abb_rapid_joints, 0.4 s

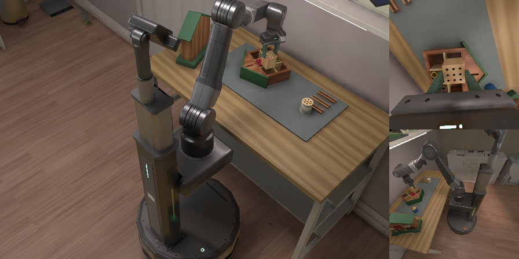R joints -15 35 73 0 72 -55, 595 74 159, 0 0 -100, -94 35 0, 50. Torso joints 379. Base. Camera -717 -841 1387, 44 49 -75, 74 -67 0
MoveAbsJ [-14.7,35.1,72.5,0.2,72.3,-55.0], vmax, fine, tool0;
g_MoveTo 50.4;
Set_torso [379.4];
Set_base [0.0,0.0,0.0];

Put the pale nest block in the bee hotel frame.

MoveAbsJ [-13.6,35.3,74.5,0.2,70.1,-55.7], vmax, fine, tool0;
g_MoveTo 42.5;
Set_base [-0.1,-0.1,0.0];
